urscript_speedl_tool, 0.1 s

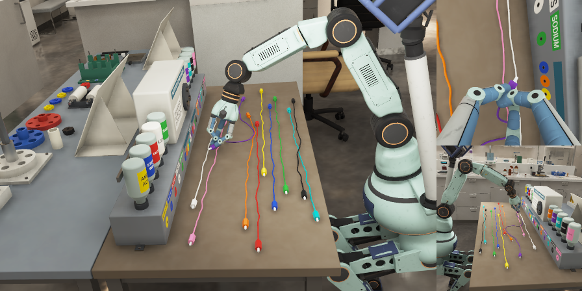R -70 687 1312, -38 89 -25, -75 -14 65, 6, tips 0 -6 144, -11 -6 126, -5 14 148. Base. Camera 767, -4 47 88, 100 9 0

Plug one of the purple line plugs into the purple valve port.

speedl(in_tool([-0.072, 0.081, -0.025, -0.26, -0.13, 0.67]), a=5)
rq_move(255)
set_thumb([0.000, 0.000, 0.000])
set_index([0.000, 0.000, 0.000])
set_middle([0.000, 0.000, 0.000])
set_base([0.000, 0.000, 0.00])
